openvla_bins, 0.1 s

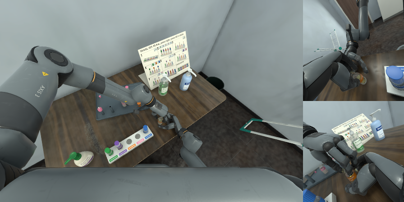R 63 123 741, -89 2 46, 26 -81 52, 54, tips 17 12 123, 27 82 125, 6 82 124, -13 40 66. L 52 105 710, 6 54 84, -94 -26 23, 28, tips 17 -25 123, 26 -69 124, 6 -70 125, -13 -42 62. Base. Head 0 57. Camera 727, 0 -55 -84

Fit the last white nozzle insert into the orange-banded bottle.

128 128 128 128 128 128 142 128 128 128 128 128 128 128 128 128 128 128 128 128 126 124 128 128 128 63 128 126 128 128 129 128 128 129 128 128 128 128 128 128 128 128 128
